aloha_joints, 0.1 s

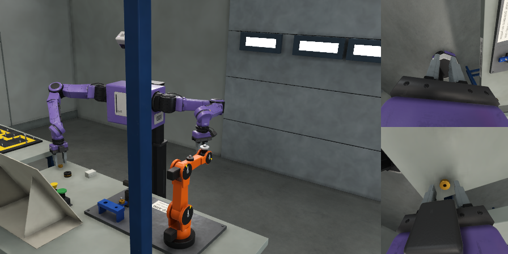R joints 102 69 48 117 -81 -71 -1, 406 -308 33, 0 0 -100, 94 -35 -1, 46. L joints 97 128 90 123 -50 -118 -90, 246 550 215, 0 -1 -100, 82 -57 1, 26. Torso joints 750. Base. Camera 1860 1265 925, -86 -41 -31, -44 90 3
[1.685, 2.232, 1.565, 2.146, -0.881, -2.065, -1.570, 0.27, 1.776, 1.201, 0.838, 2.038, -1.412, -1.242, -0.017, 0.49, 0.750, 0.000, 0.000, 0.000]

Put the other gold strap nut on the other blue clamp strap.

[1.685, 2.232, 1.564, 2.146, -0.881, -2.065, -1.571, 0.27, 1.744, 1.165, 0.825, 2.014, -1.453, -1.200, -0.002, 0.49, 0.750, 0.000, 0.000, 0.000]
